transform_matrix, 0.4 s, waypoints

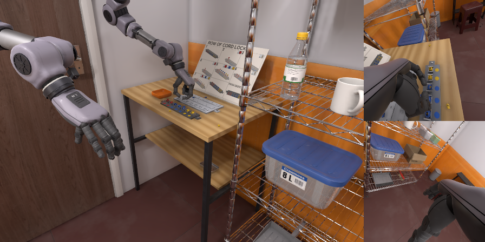R 167 -271 969, 0 0 -100, 100 0 0, 96, tips 15 -12 123, 26 105 124, 5 106 125, -16 106 122, -40 102 103. L 159 323 862, -22 -22 -95, -98 2 22, 4, tips 15 -33 108, 22 -60 110, 5 -43 74, -11 -40 66, -27 -38 59. Base. Camera 524 -649 1273, -31 83 -45, 94 34 -1
right matrix: 0.001 1.000 0.000 0.167 1.000 -0.001 0.000 -0.271 0.000 0.000 -1.000 0.969; gripper: 0.096; thumb: 0.015 -0.012 0.123; index: 0.026 0.105 0.124; middle: 0.005 0.106 0.125; ring: -0.016 0.106 0.122; little: -0.040 0.102 0.103
left matrix: 0.024 -0.975 -0.220 0.159 -0.976 0.024 -0.216 0.323 0.216 0.220 -0.951 0.862; gripper: 0.004; thumb: 0.015 -0.033 0.108; index: 0.022 -0.060 0.110; middle: 0.005 -0.043 0.074; ring: -0.011 -0.040 0.066; little: -0.027 -0.038 0.059
base: 0.000 0.000 0.000

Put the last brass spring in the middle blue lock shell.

right matrix: 0.001 1.000 -0.001 0.167 1.000 -0.001 0.000 -0.271 0.000 -0.001 -1.000 0.969
left matrix: 0.487 -0.816 -0.312 0.141 -0.839 -0.338 -0.427 0.330 0.243 0.470 -0.849 0.867; index: 0.022 -0.059 0.110; middle: 0.005 -0.044 0.074; little: -0.027 -0.037 0.059
